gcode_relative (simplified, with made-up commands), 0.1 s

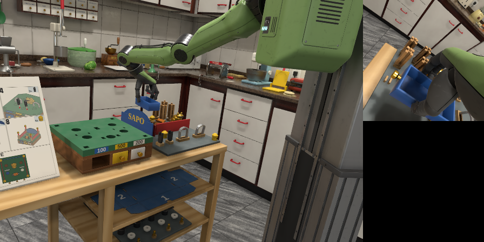R 375 -630 931, -4 7 -100, -89 -45 0, 52, tips 15 14 124, 23 81 125, 6 81 125, -10 42 56. Base. Camera 451 678 1225, -19 -94 -28, -98 16 12

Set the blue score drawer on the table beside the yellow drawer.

G91 G1 X-4.0 Y-7.8 Z7.6 A-1.0 B0.4 C1.0 S37.0
